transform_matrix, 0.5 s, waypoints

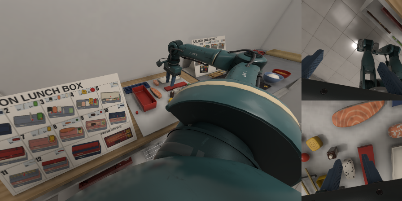R 319 -592 94, 1 0 -100, 90 -44 1, 40. L 273 330 223, 0 0 -100, 0 -100 0, 110. Base. Head -53 42. Camera 79 -67 444, 45 -59 -67, -80 -60 0
right matrix: 0.436 0.900 0.014 0.319 0.900 -0.436 0.000 -0.592 0.006 0.013 -1.000 0.094; gripper: 0.040
left matrix: 1.000 0.000 0.000 0.273 0.000 -1.000 -0.001 0.330 0.000 0.001 -1.000 0.223; gripper: 0.110
base: 0.000 0.000 0.000
head: -0.927 0.733

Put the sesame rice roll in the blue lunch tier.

right matrix: 0.442 0.897 0.008 0.274 0.897 -0.443 0.009 -0.632 0.011 0.003 -1.000 0.069
left matrix: 1.000 0.000 0.001 0.272 0.000 -1.000 -0.001 0.330 0.001 0.001 -1.000 0.224
